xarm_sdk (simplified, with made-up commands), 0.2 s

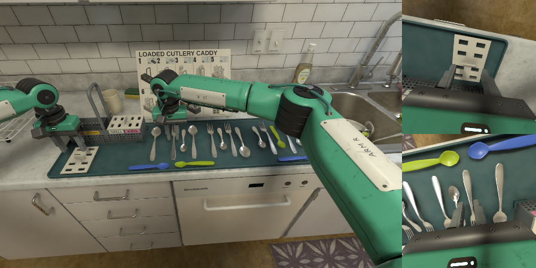R 662 72 980, 0 0 -100, -2 100 0, 20. L 611 407 989, 1 0 -100, -1 100 0, 54. Base. Head -3 41. Camera 140 -2 1446, 75 -4 -66, -6 -100 0
right.set_servo_cartesian([662.3, 71.5, 980.1, -179.7, 0.1, -178.9])
right.set_gripper_position(155)
left.set_servo_cartesian([611.1, 406.8, 988.5, -180.0, 0.3, -179.5])
left.set_gripper_position(415)
base.move(0.0, 0.0, 0.0)
head.move(-3.3, 41.2)

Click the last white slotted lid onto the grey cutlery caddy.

right.set_servo_cartesian([662.5, 72.5, 968.3, -179.8, 0.1, -178.9])
left.set_servo_cartesian([611.0, 406.9, 988.5, -180.0, 0.3, -179.4])
base.move(-0.1, 0.1, 0.0)
